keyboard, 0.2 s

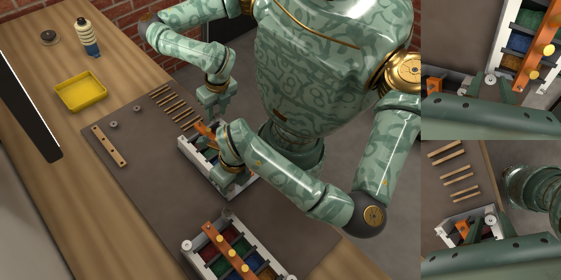R 22 712 594, 0 100 0, 82 0 57, 36. L 56 712 351, 0 100 1, 73 0 68, 36. Base. Camera 1597, 1 82 57, 100 -1 0

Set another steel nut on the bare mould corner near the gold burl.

R> w1 L> a1 r1
